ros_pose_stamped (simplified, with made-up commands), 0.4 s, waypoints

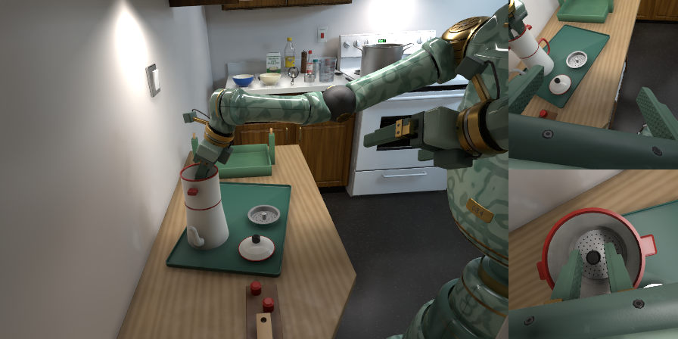R 700 -255 992, 43 -16 -89, -34 -94 0, 26. L 339 -7 1139, 27 -82 -50, -93 -8 -36, 110. Base. Camera 637 428 1350, -10 -89 -45, -99 13 -5
right_pose: {position: {x: 0.7001, y: -0.2548, z: 0.9917}, orientation: {x: 0.957, y: -0.166, z: 0.232, w: 0.042}}
right_gripper: {position: 0.0265}
left_pose: {position: {x: 0.3388, y: -0.0073, z: 1.1394}, orientation: {x: 0.578, y: -0.646, z: 0.456, w: 0.202}}
left_gripper: {position: 0.1100}
base: {forward: 0.0000, left: 0.0000, turn_left: 0.000}

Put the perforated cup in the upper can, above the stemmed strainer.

right_pose: {position: {x: 0.6722, y: -0.2544, z: 1.0412}, orientation: {x: 0.955, y: -0.153, z: 0.250, w: 0.039}}
right_gripper: {position: 0.0295}
